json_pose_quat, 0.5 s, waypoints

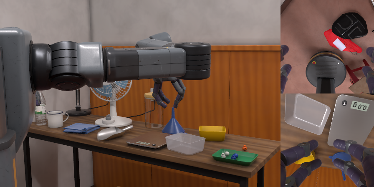R 586 -645 193, 20 -20 -96, 56 83 -6, 29, tips 22 -27 175, 22 22 175, -22 22 175, -22 -22 175. L 616 -2 219, 0 0 -100, 0 -100 0, 151, tips 22 88 176, 22 -88 176, -22 -88 176, -22 88 176. Camera -893 -267 464, 98 -16 -15, -17 -99 -2
{"right": {"position": [0.586, -0.645, 0.193], "rotation": [0.127, 0.285, 0.947, -0.069], "gripper": 0.029, "thumb": [0.022, -0.027, 0.175], "index": [0.022, 0.022, 0.175], "middle": [-0.022, 0.022, 0.175], "ring": [-0.022, -0.022, 0.175]}, "left": {"position": [0.616, -0.002, 0.219], "rotation": [0.000, 1.000, 0.000, -0.001], "gripper": 0.151, "thumb": [0.022, 0.088, 0.176], "index": [0.022, -0.088, 0.176], "middle": [-0.022, -0.088, 0.176], "ring": [-0.022, 0.088, 0.176]}}

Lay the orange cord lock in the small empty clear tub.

{"right": {"position": [0.508, -0.813, 0.162], "rotation": [0.178, 0.407, 0.891, -0.096], "gripper": 0.032, "thumb": [0.022, -0.025, 0.176], "index": [0.022, 0.025, 0.176], "middle": [-0.022, 0.025, 0.176], "ring": [-0.022, -0.025, 0.176]}}
